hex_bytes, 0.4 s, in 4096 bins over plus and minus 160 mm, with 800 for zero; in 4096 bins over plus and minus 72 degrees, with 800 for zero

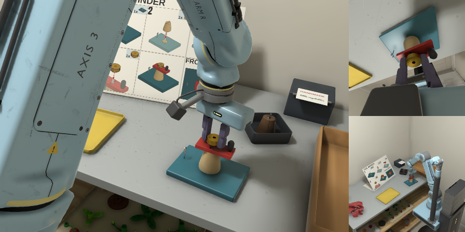R 97 372 549, 0 100 0, 76 0 -65, 26. Base. Camera 1287, 4 52 85, 100 -7 0

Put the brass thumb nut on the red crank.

88482F80E7F9805D95FFF800800800
